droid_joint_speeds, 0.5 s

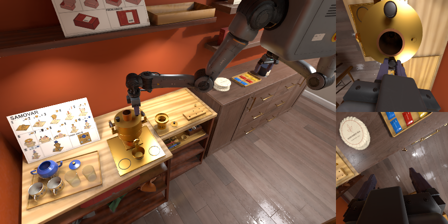R joints -15 6 -5 120 25 -96 -15, 367 -270 1108, 16 -1 -99, -7 -100 0, 94. L joints 8 17 66 72 15 -91 6, 218 710 1038, 1 -1 -100, 100 -3 1, 22. Torso joints 743. Base. Camera -566 763 1732, 71 -22 -67, -28 -96 3

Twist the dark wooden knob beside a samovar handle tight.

[0.00, 0.00, 0.00, 0.00, 0.00, 0.00, 0.00, 0.00, 0.00, 0.00, 0.00, 0.00, 0.00, 0.00, 0.00, 0.61, 0.000, 0.000, 0.000, 0.000]
